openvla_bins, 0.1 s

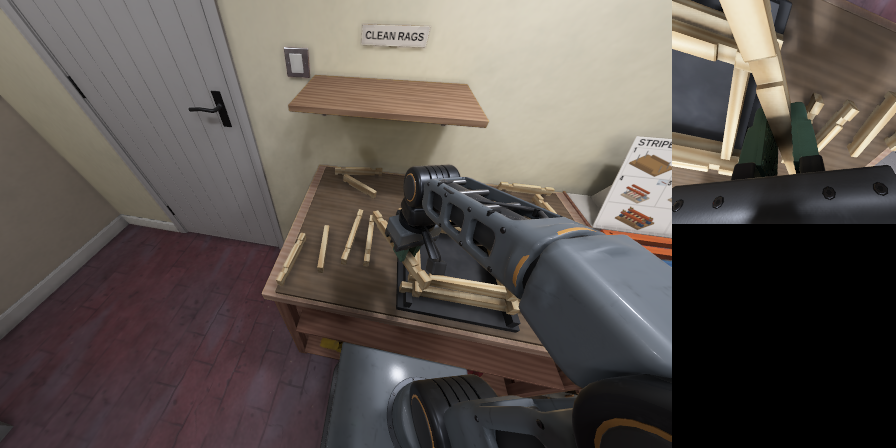R 158 62 518, 0 67 75, -95 23 -21, 15. Base. Camera 1398, 0 -67 -74

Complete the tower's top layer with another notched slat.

138 122 129 128 138 138 0 128 128 128
